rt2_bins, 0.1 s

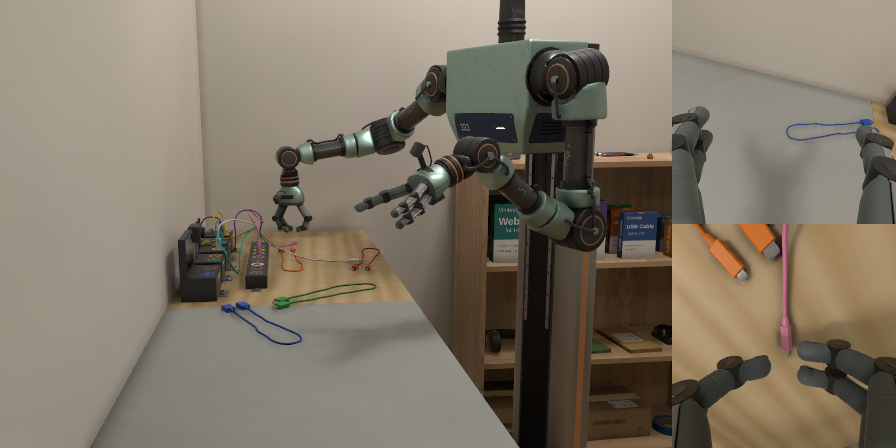R 377 -624 842, -7 -1 -100, 59 -81 -3, 20, tips 0 -19 129, 12 18 131, -12 18 131. L 532 235 1035, 91 0 -41, 0 -100 0, 126, tips 0 75 145, 12 -74 147, -12 -74 147. Base. Camera 1121 1326 1228, -41 -90 -17, -91 42 -1

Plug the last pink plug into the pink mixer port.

0 128 128 127 126 128 127 214 128 128 128 128 128 128 128 128 128 128 128 128 128 128 128 0 128 128 128 128 128 128 128 128 128 128 128 128
